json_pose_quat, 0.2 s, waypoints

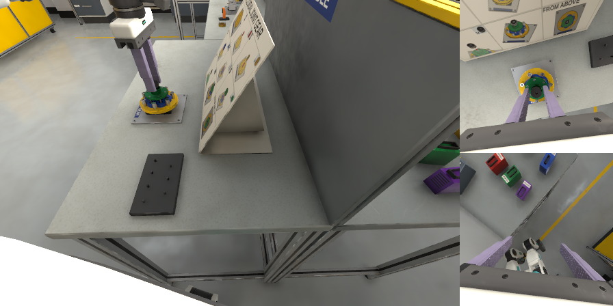R 310 -340 230, 0 0 -100, -64 -77 0, 128. L 587 372 92, 0 0 -100, -98 -20 0, 37. Base. Head 15 49. Camera 145 21 386, 63 17 -76, 27 -96 0
{"right": {"position": [0.310, -0.340, 0.230], "rotation": [0.001, -0.940, 0.341, -0.002], "gripper": 0.128}, "left": {"position": [0.587, 0.372, 0.092], "rotation": [0.001, -0.775, 0.632, -0.001], "gripper": 0.037}, "base": [0.000, 0.000, 0.000], "head": [0.269, 0.862]}

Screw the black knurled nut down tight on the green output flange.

{"right": {"position": [0.310, -0.340, 0.229]}, "left": {"rotation": [0.001, -0.882, 0.471, -0.001]}}
